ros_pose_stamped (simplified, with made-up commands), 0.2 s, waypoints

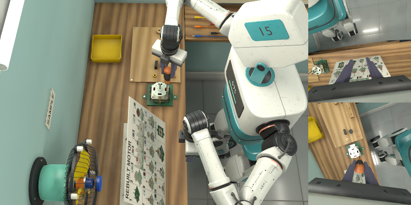R 356 -184 260, 0 0 -100, -80 60 0, 31. L 339 177 283, 0 0 -100, 16 99 0, 51. Base. Camera 526 628 1578, -6 -46 -89, -99 14 -1
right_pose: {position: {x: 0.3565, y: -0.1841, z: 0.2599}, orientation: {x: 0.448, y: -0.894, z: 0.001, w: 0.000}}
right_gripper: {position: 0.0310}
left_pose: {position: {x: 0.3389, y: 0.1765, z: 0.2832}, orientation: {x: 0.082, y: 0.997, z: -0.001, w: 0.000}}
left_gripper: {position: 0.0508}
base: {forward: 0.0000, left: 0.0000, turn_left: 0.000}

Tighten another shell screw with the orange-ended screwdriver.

right_pose: {position: {x: 0.3571, y: -0.1832, z: 0.2534}, orientation: {x: 0.448, y: -0.894, z: 0.001, w: 0.000}}
right_gripper: {position: 0.0219}
base: {forward: -0.0001, left: 0.0000, turn_left: 0.000}
